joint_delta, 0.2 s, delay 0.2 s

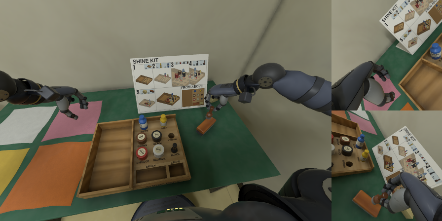R joints 70 87 -66 127 89 -57 3, 433 -296 156, 0 0 -100, 80 60 0, 11, tips 16 32 124, 23 58 126, 6 58 125, -10 43 56, -22 42 51. L joints 83 70 -69 124 75 -73 35, 486 245 203, 0 0 -100, -94 34 0, 36, tips 15 -21 125, 24 -72 125, 6 -72 126, -10 -40 66, -21 -39 59. Torso joints 633. Base. Head -12 49. Camera 126 -17 542, 65 -14 -75, -21 -98 0

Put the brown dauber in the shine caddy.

R566402443549478481537489t501509498i499495499m500495498r500500500l500500500 L494500504501498500500500t500500500r500500500l500500500 T501 B500500500
